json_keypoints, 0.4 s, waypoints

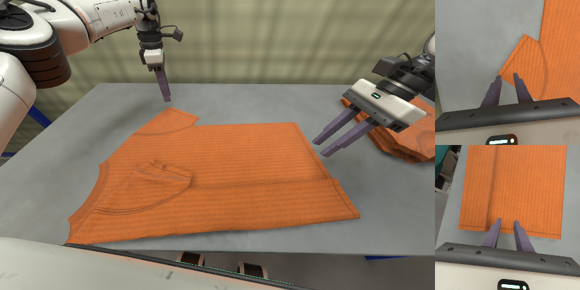R 454 -240 875, -12 35 -93, 98 19 -6, 34. L 640 289 880, 0 0 -100, -93 -37 0, 33. Base. Head 9 49. Camera 147 12 1183, 65 10 -75, 15 -99 0
{"right": {"points": [468.1, -282.4, 986.5, 427.3, -245.2, 876.6, 480.3, -235.1, 873.6]}, "left": {"points": [639.5, 289.2, 999.5, 615.2, 279.6, 879.4, 664.8, 299.1, 879.6]}, "base": [0.0, 0.0, 0.000], "head": [0.150, 0.850]}

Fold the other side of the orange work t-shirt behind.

{"right": {"points": [488.9, -265.2, 1001.5, 453.1, -247.2, 885.2, 505.8, -235.7, 883.3]}, "left": {"points": [639.2, 289.1, 1000.1, 614.9, 279.5, 879.9, 664.5, 298.9, 880.2]}, "base": [0.2, 0.0, 0.000]}
